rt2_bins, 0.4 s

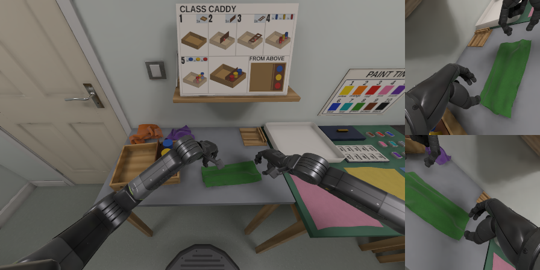R 443 -264 75, 12 8 -99, 96 24 14, 36, tips 15 21 125, 23 72 126, 6 72 125, -10 40 66, -21 39 59. L 465 -33 91, 6 -4 -100, -84 53 -7, 36, tips 15 -21 125, 23 -72 126, 6 -72 126, -10 -40 66, -21 -39 60. Base. Head 0 42. Camera 93 -2 612, 72 0 -70, 0 -100 0

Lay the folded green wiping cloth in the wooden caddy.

0 132 121 141 133 123 137 157 128 128 128 128 128 128 128 128 128 128 128 128 128 128 128 131 125 133 129 131 82 160 128 128 128 128 128 128 128 128 128 128 128 128 128 128 128 128 128 128 128 128
